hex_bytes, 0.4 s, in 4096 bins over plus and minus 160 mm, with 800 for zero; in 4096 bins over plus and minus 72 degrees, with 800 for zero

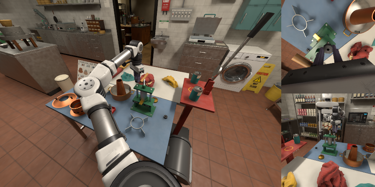R -26 375 592, 0 100 1, -56 -1 83, 27. Base. Head 7 41. Camera 675, 0 66 76, 100 0 0

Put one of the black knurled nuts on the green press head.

80F7FD9118077F771DD94800800800800800
